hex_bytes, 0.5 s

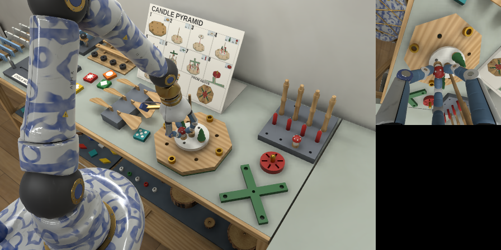R -78 765 709, 10 99 12, 59 -16 79, 21, tips 0 -18 146, 18 10 146, -15 8 147. Base. Camera 879, -6 72 69, 100 8 0

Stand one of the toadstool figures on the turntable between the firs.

7F97E086D80789A818F52800800800800800800800800800800800800
